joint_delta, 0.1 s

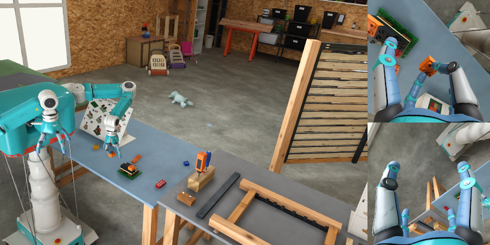R joints 96 45 -51 87 102 -115 -23, 458 -155 422, 0 0 -100, 0 100 0, 126, tips 0 -73 123, 72 0 123, 0 72 123, -72 0 123. L joints 72 74 -84 129 -99 72 -21, 344 278 128, -1 0 -100, -6 -100 0, 18, tips 0 16 123, 76 0 121, 0 -16 123, -76 0 122. Torso joints 433. Base. Camera 1476 -740 1129, -47 76 -45, 82 57 10

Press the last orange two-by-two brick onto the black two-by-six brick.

L515491492426529488453485t500492496i501500500m500513494r500500500 B500500500
